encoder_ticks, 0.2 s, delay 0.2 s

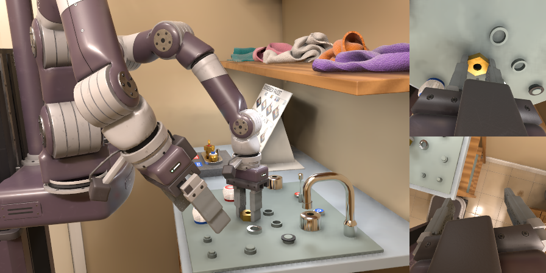R joints 68 3 20 125 50 46 -134, 276 -394 186, 50 23 -83, 43 -90 1, 94. L joints -33 35 34 77 0 35 72, 423 -48 23, -1 0 -100, 64 -77 0, 35. Torso joints 711. Base. Camera 230 -970 423, 10 97 -21, 99 -12 -6
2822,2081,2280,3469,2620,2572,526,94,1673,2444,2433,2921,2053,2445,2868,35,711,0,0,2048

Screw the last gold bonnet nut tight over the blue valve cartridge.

2822,2079,2280,3470,2620,2572,526,94,1700,2369,2431,2973,2053,2470,2870,23,711,0,0,2048
